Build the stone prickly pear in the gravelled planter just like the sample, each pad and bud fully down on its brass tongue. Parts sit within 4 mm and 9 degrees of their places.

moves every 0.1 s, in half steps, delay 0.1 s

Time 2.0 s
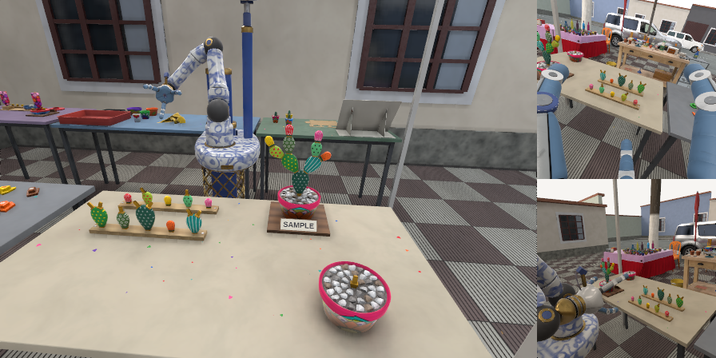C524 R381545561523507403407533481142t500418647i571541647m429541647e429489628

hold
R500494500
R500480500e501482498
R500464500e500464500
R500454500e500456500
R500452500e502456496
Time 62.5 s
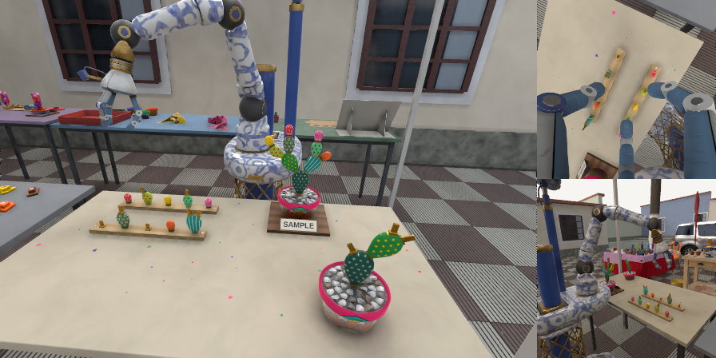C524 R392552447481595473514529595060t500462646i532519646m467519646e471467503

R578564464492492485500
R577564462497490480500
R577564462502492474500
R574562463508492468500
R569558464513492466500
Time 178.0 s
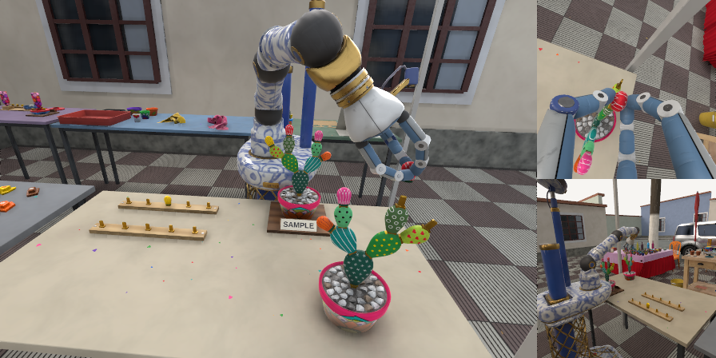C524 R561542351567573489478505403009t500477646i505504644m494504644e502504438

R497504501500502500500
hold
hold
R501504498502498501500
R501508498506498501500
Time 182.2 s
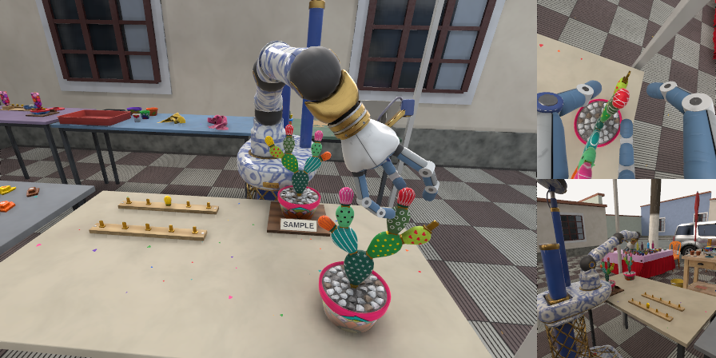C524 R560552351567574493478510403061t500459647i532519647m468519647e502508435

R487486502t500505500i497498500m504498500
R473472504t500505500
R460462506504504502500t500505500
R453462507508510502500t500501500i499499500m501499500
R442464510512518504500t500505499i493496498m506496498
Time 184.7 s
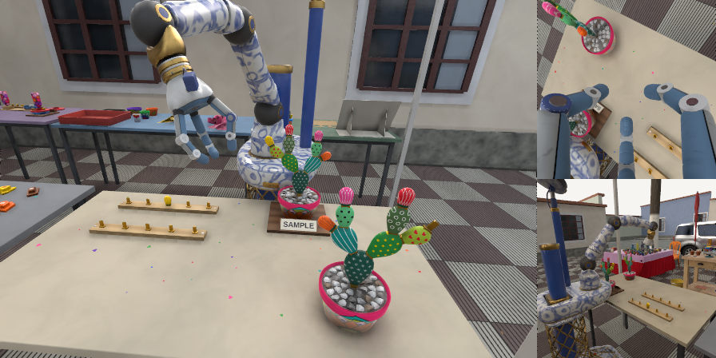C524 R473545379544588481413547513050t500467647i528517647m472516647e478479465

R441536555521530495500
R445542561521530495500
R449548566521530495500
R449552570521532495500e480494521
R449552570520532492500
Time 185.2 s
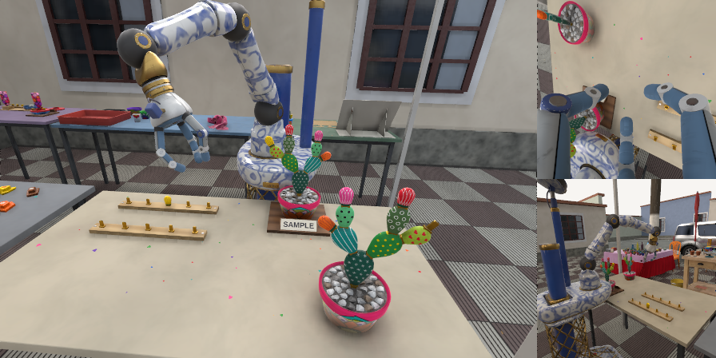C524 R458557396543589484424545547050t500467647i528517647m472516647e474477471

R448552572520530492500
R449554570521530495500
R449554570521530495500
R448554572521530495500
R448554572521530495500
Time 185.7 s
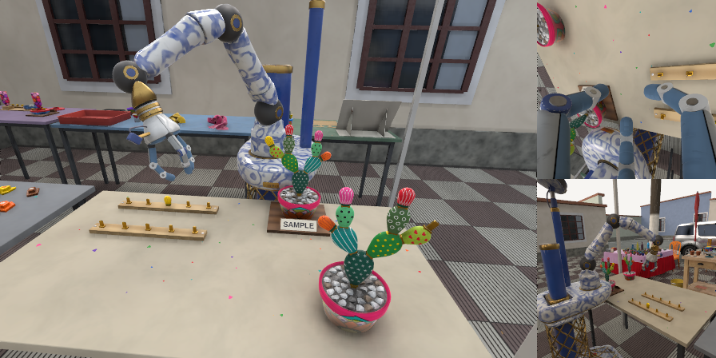C524 R444572416545588488445538574050t500467647i528517647m472516647e468479473

R451552571521530495500
R451552571521530495500
R449554570522530496500
R449554570522530496500
R449554570521532495500
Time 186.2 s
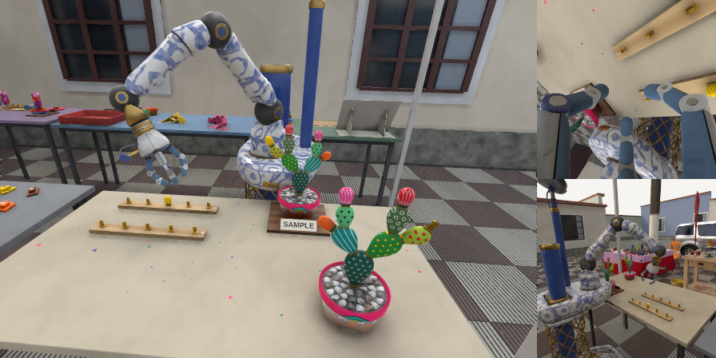C524 R430587435547588492471523593050t500467647i528517647m472516647e458484473

R449552570521532495500
R449552570521530495500
R453550568520528497500
R457548563519526499500
R465538549514520499500
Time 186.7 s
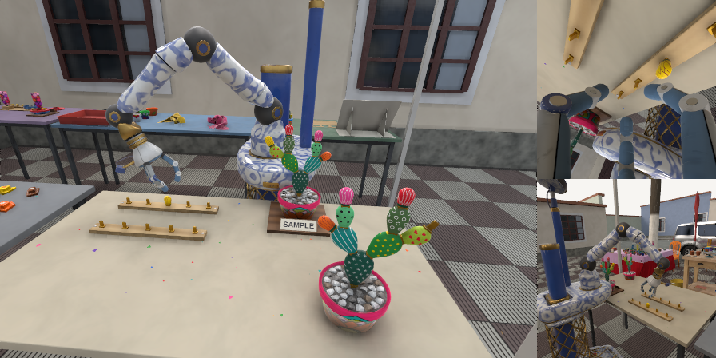C524 R417601454549587495500506600050t500467647i528517647m472516647e447494472

R474526536512516499500
R485514519
R496504507502502501500
hold
hold
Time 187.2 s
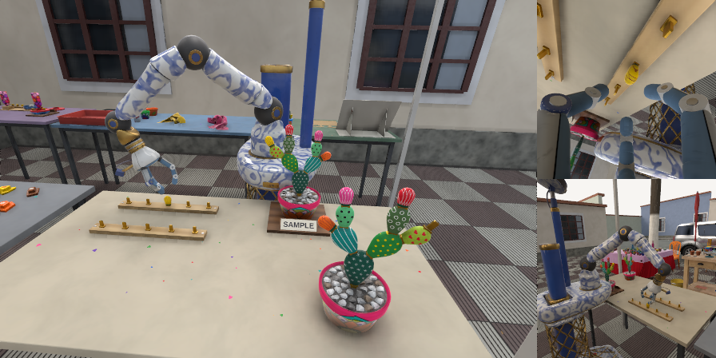C524 R413605459550587496507501600050t500467647i528517647m472516647e444498473

R500516500501500498500t500503500i499499500m502499500
R501534503t500506500i496497500m504497500
R499540502499500497500t500506500m504497500
R499536502t500506500i496498500m504497500
R500532500t500506500i495498500m505498500
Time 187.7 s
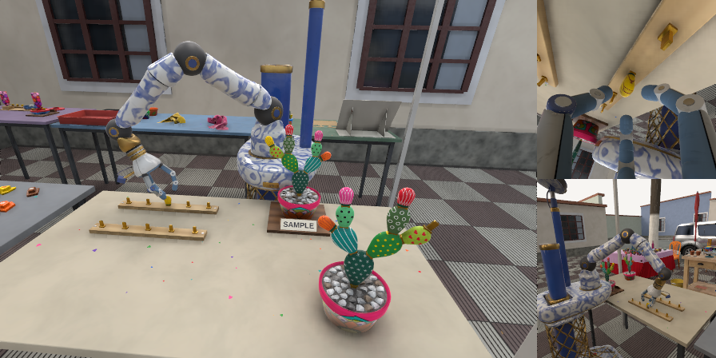C524 R413613460551586496508500600039t500473647i525514647m475514647e440503472

R503526499t500506500i495498500m505498500
R502514501t500506500i496497500m505498500
Rt500506500i496497500m505497500
R500500500t500501499i496497500m504497500
Ri495498500m505497500
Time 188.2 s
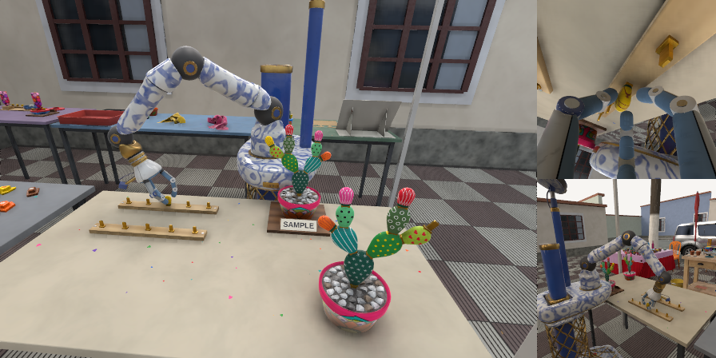C524 R413616460551586496508501600025t500479648i519510647m482510647e439505471

Ri495498500m505497500
Ri495497500m505497500
Ri495497500m505497500
Ri495497500m505497500
Ri497498500m501500499
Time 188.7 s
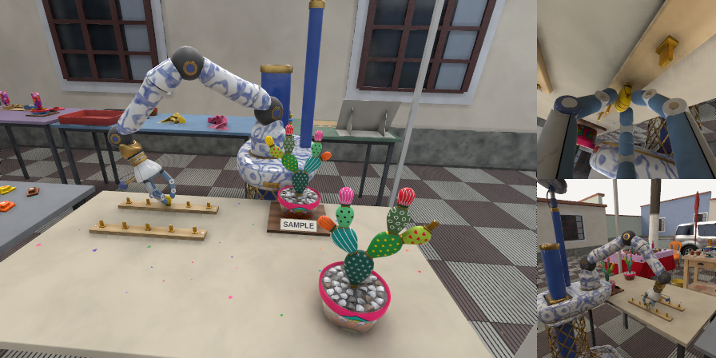C524 R413616460551586496508500600018t500478647i512507647m488507648e439505471

R500500500t500510496i489493493m513493492
Rt500520491i478487484m523486483
Rt500526485i471483475m530482475
Rt500524487i475485480m520483483
Rt500526485i473483478m513481486
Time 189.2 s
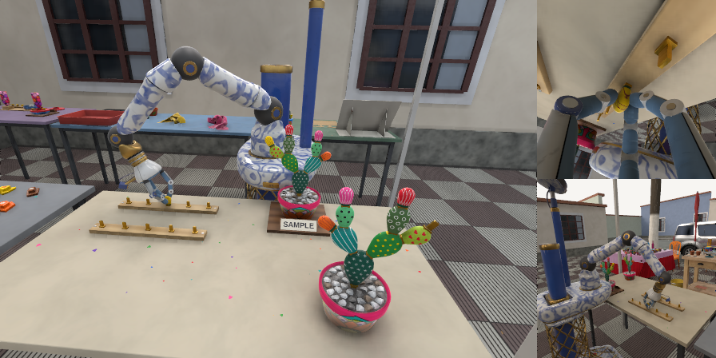C524 R413617460551586496508501600010t500480646i509506645m501507642e439505471

Rt500524487i476485481m507482490
Rt500525486i475483479m508480489
R503496499t500526485i474483478m509479488
R503484499
R500468500i475482478m508478488
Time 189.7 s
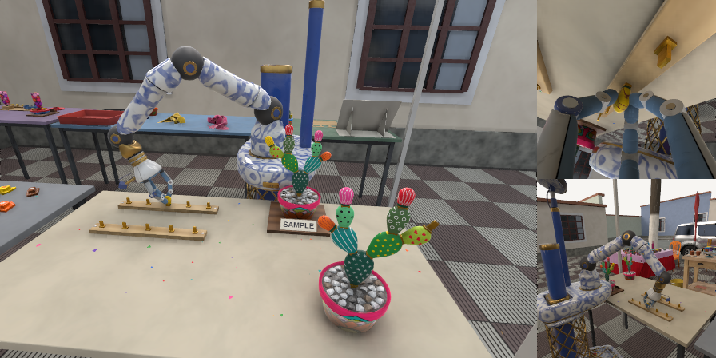C524 R413616460551586496508500600009t500480646i509506645m500507642e439505471

R500458500
R500456500
R497454501501502503500t501521489i484488487m502480492
R494448503502502505500t501520490i487489490m500482494
R489432508504504509500t501521490i485489488
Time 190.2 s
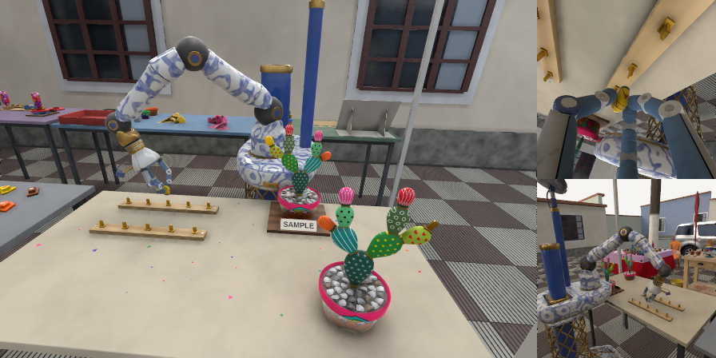C524 R412603460549587496508500600007t500478646i505505644m498505643e444497473

R486424509504506514500t501524487m501482494
R491450504
R497482501t501525487
Rt501527485i483487485m504479492
Rt501529483i480486482m506478489
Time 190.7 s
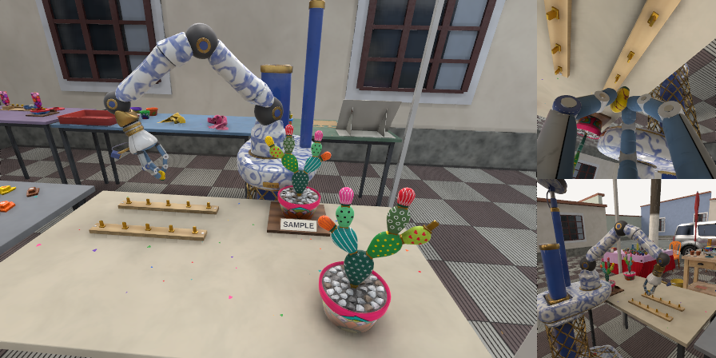C524 R410593461543590496511499599007t500478646i504505644m497505643e450490475

Rt501528484i479485480m521484481
Rt501527485 B499501500
Rt501527485m519484483 B498504500
Rt501527485m520484481 B498507500
Rt501527485 B497511500
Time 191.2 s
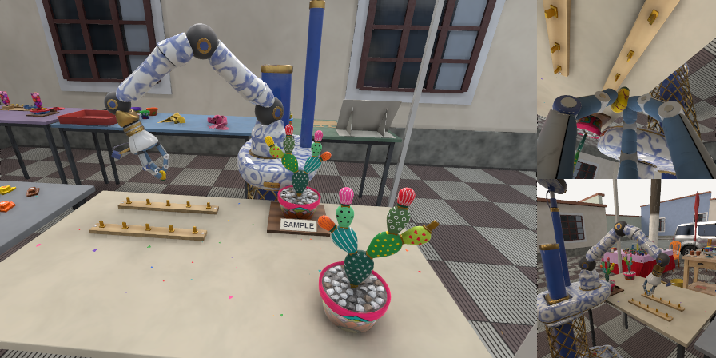C524 R412593462543590496511499599007t500479646i504506644m498506643e451490475

Rt501527485 B495513500
Rt501526485 B494516500
Rt501521489i484487486m514486487 B493519500
Rt501519491i486488489m512488490 B492522500
Rt501519491i486488488 B491524500
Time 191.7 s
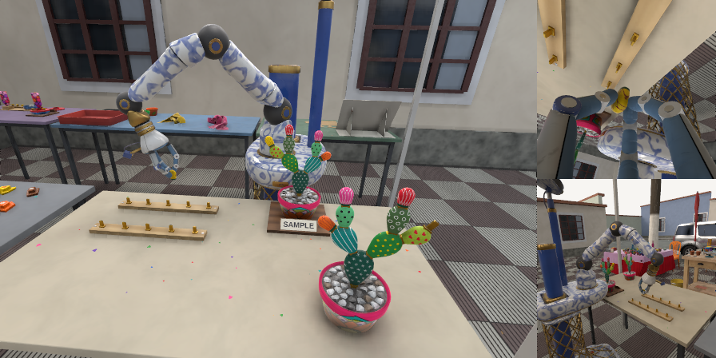C524 R422593464543590496511499599007t500479646i504506644m498507643e461490477

Rt501520491 B490527500
Rt501520490 B489529500
Rt501520490 B489532500
Rt501520490 B488534500
Rt501520490 B487536500
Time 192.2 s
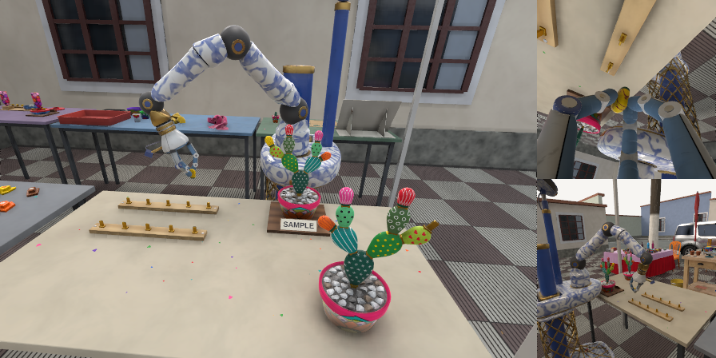C524 R439593467543590496511499599008t500479646i504506644m498507643e478490481

Rt501520490 B486538500
Rt501520490 B485540500
Rt501520490 B485542500
Rt501520490 B484544499
Rt501520490 B484546499
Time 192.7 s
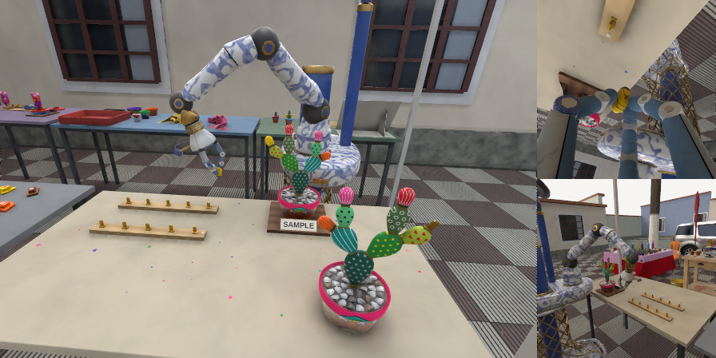C524 R462593472543590496511499599008t500479646i504506644m498507643e502490486

Rt501520490 B483547500
Rt501520490 B482547500
Rt501520490 B482548500
Rt501520490 B482550500
Rt501520490 B482551500
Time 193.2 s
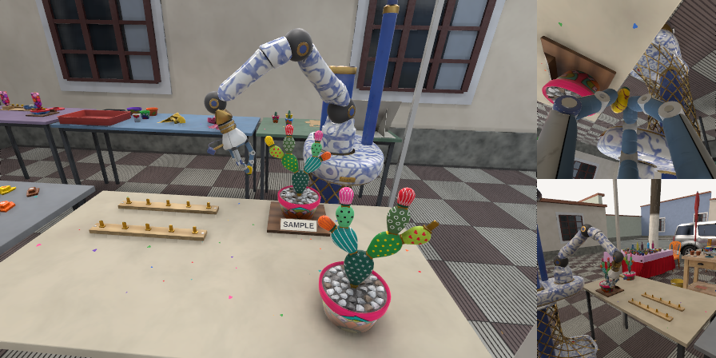C524 R490593478543590496511499599008t500479646i504506644m498507643e529490492

Rt501520490 B482551500
Rt501520490 B481551500
Rt501520490 B481552500
Rt501520490 B481552500
Rt501520490 B481551500
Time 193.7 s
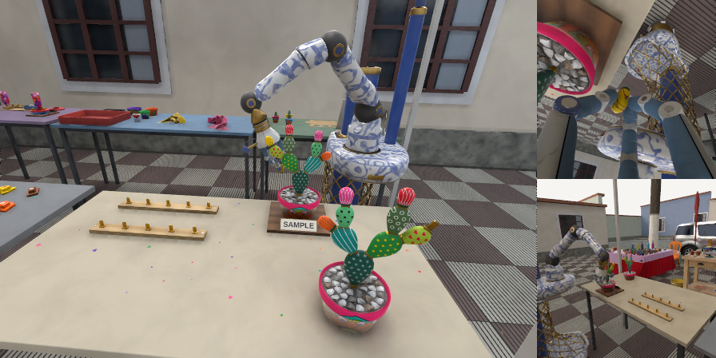C524 R520593485543590496511499599008t500479646i504506644m498507643e559490498

Rt501520490 B481551500
Rt501520490 B482551499
Rt501520490 B482550499
Rt501520490 B482549500
Rt501520490 B483548500
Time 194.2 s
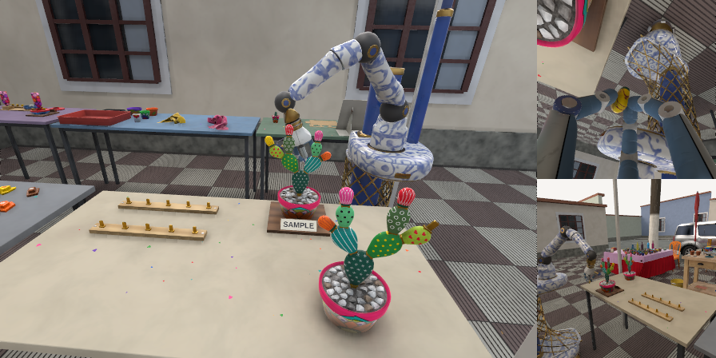C524 R549593491543590496511499599008t500479646i504506644m498507643e588490504

Rt501520490 B483547500
Rt501520490 B483546500
Rt501520490 B484544500
Rt501520490 B485542500
Rt501520490 B485541500
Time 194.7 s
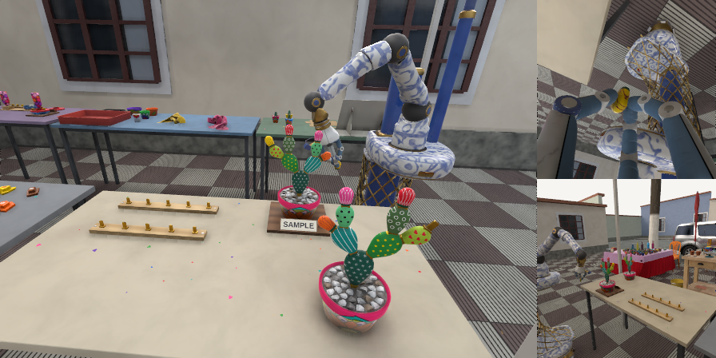C524 R575593496543590496511499599008t500479646i504506644m498507643e614490510

Rt501520490 B486539500
Rt501520490 B486537500
Rt501520490 B487534500
Rt501520490 B488532500
Rt501520490 B489530500
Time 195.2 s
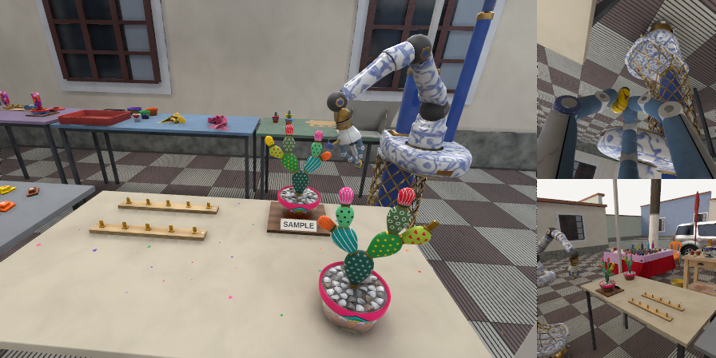C524 R596593501543590496511499599008t500479646i504506644m498507643e635490514

Rt501520490 B490528500
Rt501520490 B491525500
Rt501520490 B492522500
Rt501520490 B493519500
Rt501520490 B494517500
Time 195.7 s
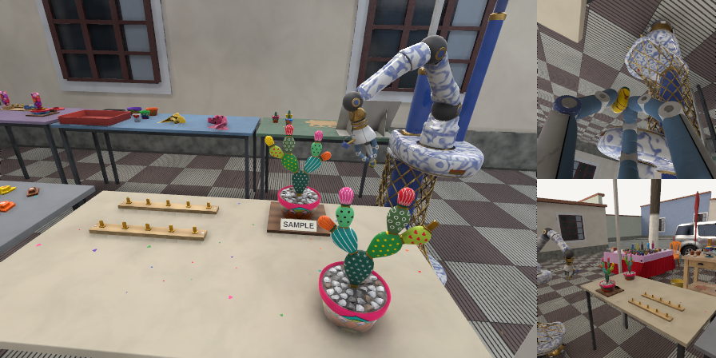C524 R609593504543590496511499599008t500479646i504506644m498507643e649490517

Rt501520490 B495514500
Rt501520490 B496511500
Rt501520490 B497508500
Rt501520490 B498505500
Rt501520490
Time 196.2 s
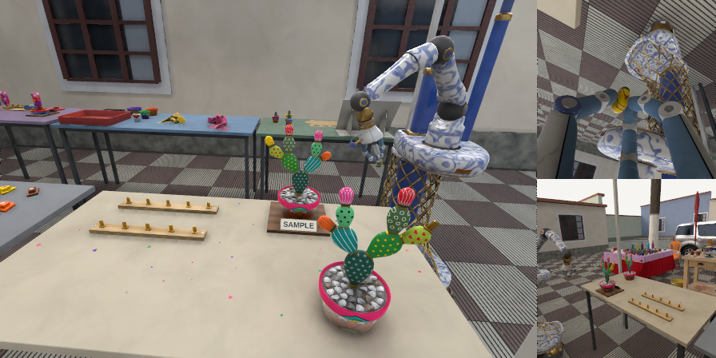C524 R615593505543590496511499599008t500479646i504506644m498507643e654490518

Rt501520490 B502501500
Rt501520490 B506500500
Rt501520490 B510500500
Rt501520490 B514500501
Rt501520490 B518501501
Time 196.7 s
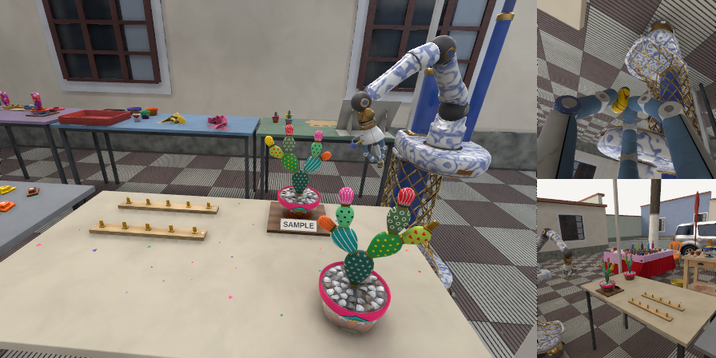C524 R615593501543590496511499599008t500479646i504506644m498507643e654490514

Rt501520490 B523501502
Rt501520490 B526501502
Rt501520490 B529501502
Rt501520490 B533501502
Rt501520490 B536501502
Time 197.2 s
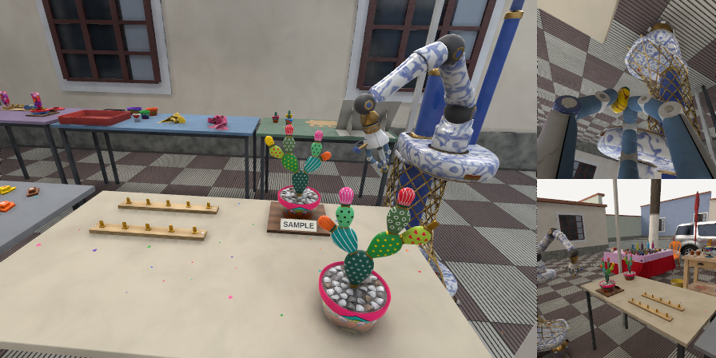C524 R614593485543590496510499599008t500479646i504506644m498507643e653490499

Rt501520490 B539502503
Rt501520490 B541502503
Rt501520490 B543501503
Rt501520490 B545501503
Rt501520490 B546502503
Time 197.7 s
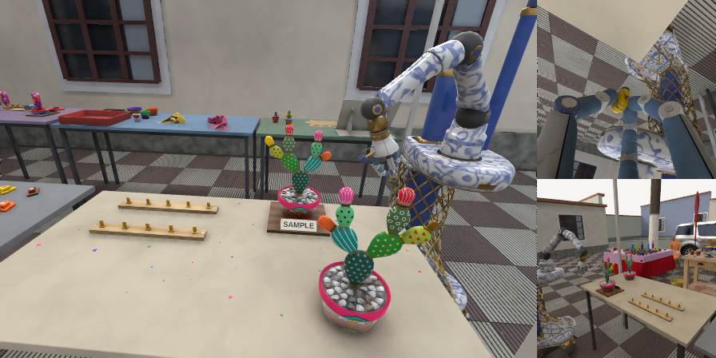C524 R612593461543590497509499600008t500479646i504506644m498507643e651490475

Rt501520490 B547502503
Rt501520490 B548502503
Rt501520490 B548502503
Rt501520490 B548501503
Rt501520490 B547501504
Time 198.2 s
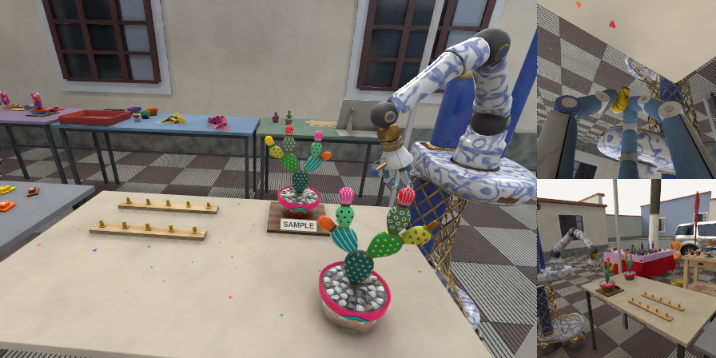C524 R611593434543590497508499600008t500479646i504506644m498507643e650490449

Rt501520490 B546502504
Rt501520490 B545502503
Rt501520490 B544502503
Rt501520490 B542501503
Rt501520490 B539501502
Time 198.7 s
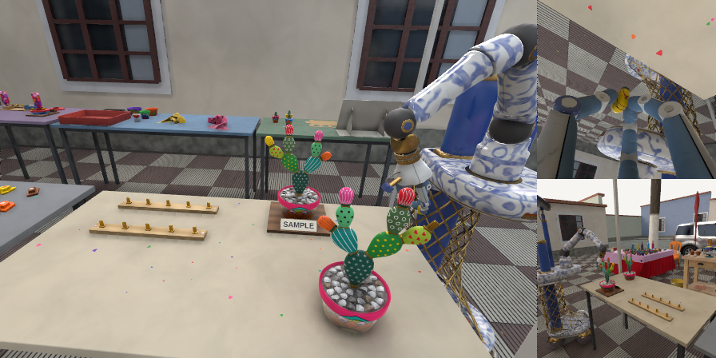C524 R610593408543590498507499600008t500479646i504506644m498507643e649490423

Rt501520490 B536501502
Rt501520490 B533501502
Rt501520490 B530501502
Rt501520490 B526501502
Rt501520490 B523501502
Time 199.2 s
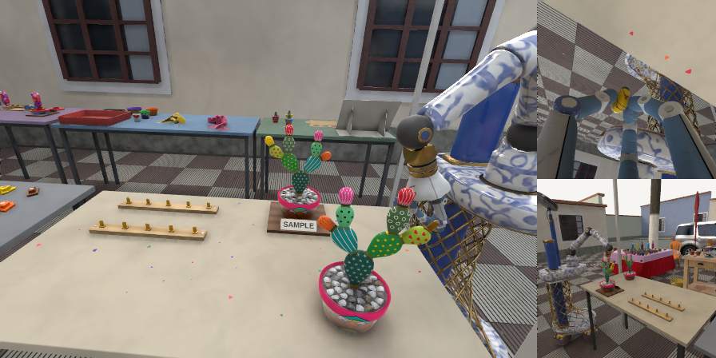C524 R609593389543590498506499600008t500479646i504506644m498507643e648490405

Rt501520490 B519501502
Rt501520490 B515501501
Rt501520490 B511500500
Rt501520490 B506500500
Rt501520490
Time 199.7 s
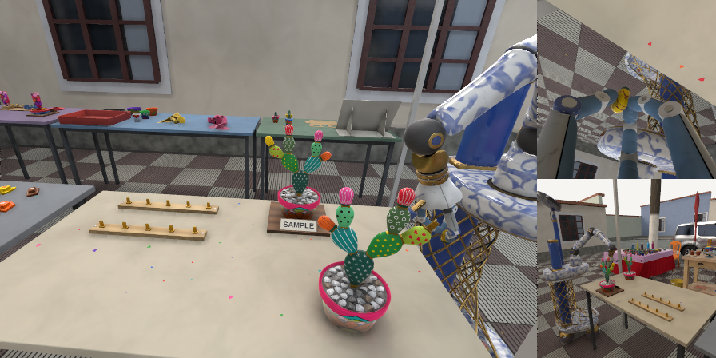C524 R609593382543590499506499600008t500479646i504506644m498507643e648490398

Rt501520490
Rt501520490
Rt501520490
R500500500t501520490
Rt501520490
Rt501520490
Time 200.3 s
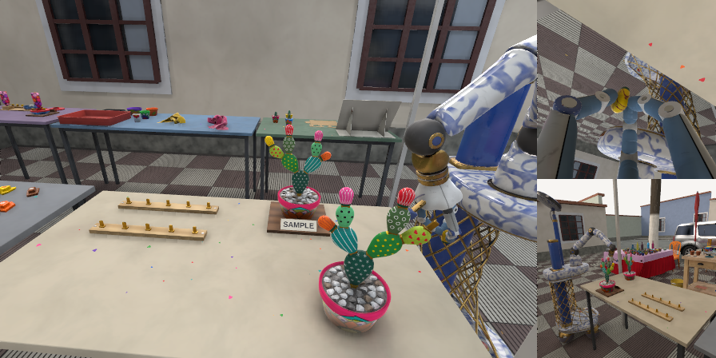C524 R609593382543590498506499600008t500479646i504506644m498507643e648490398

Rt501520490
Rt501520490
Rt501520490
R498494495498500504500t501520490
R490470476492504514500t501520490
R483448459487506525500t501520490
R482436449483506532500t501520490
R479434446482506534500t501520490
